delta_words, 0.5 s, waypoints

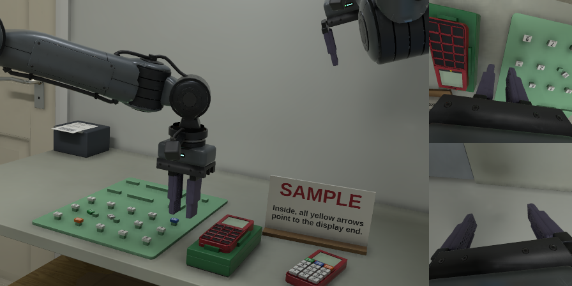R 308 42 1063, 39 91 15, -90 34 28, 94. L -30 341 867, 0 100 1, -91 0 41, 24. Base. Camera 406, 2 24 97, 100 -8 0

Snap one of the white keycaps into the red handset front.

R right 0 L left 35 down 17 away 16 tipaway 0 B500500500
